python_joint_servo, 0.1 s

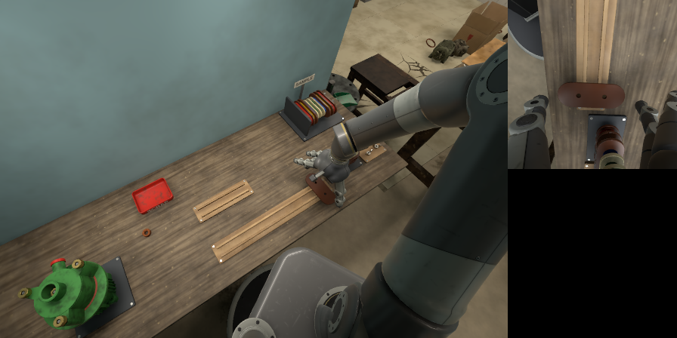R joints -1 34 22 125 -36 29 -23, 463 156 64, 0 1 -100, 48 88 1, 152, tips 0 -92 176, 30 124 157, 0 89 178, -30 125 157. Torso joints 794. Base. Head 29 60. Camera -3 189 846, 44 24 -87, 49 -87 0
arm.servo_j([-0.018, 0.599, 0.389, 2.176, -0.628, 0.513, -0.401])
arm.gripper.move(0.152)
arm.move_thumb(0.000, -0.092, 0.176)
arm.move_index(0.030, 0.124, 0.157)
arm.move_middle(0.000, 0.089, 0.178)
arm.move_ring(-0.030, 0.125, 0.157)
torso.move(0.794)
base.move(0.000, 0.000, 0.000)
head.move(0.507, 1.049)

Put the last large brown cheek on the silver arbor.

arm.servo_j([-0.050, 0.641, 0.350, 2.171, -0.646, 0.463, -0.361])
arm.move_thumb(0.000, -0.091, 0.177)
arm.move_index(0.030, 0.124, 0.158)
